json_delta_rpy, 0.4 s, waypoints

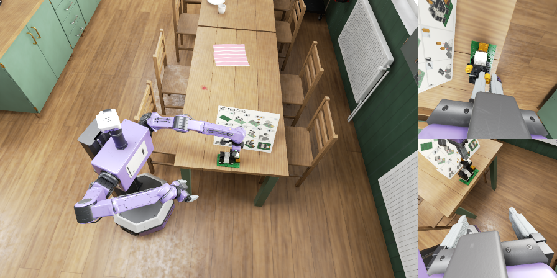R 505 -71 1091, 31 57 -76, 88 -48 0, 94. L 620 349 913, 0 0 -100, 34 -94 0, 14. Base. Camera 772 -557 2431, -19 51 -84, 91 40 4

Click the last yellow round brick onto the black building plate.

{"right": {"position": {"x": 0.1, "y": 0.1, "z": 0.1}}, "left": {"position": {"x": 1.2, "y": 0.2, "z": -24.0}, "rotation": {"roll": -0.2, "pitch": -0.2, "yaw": 0.0}, "grip": 0.00}, "base": {"forward": 0.1, "left": 0.0, "turn_left": 0.0}}
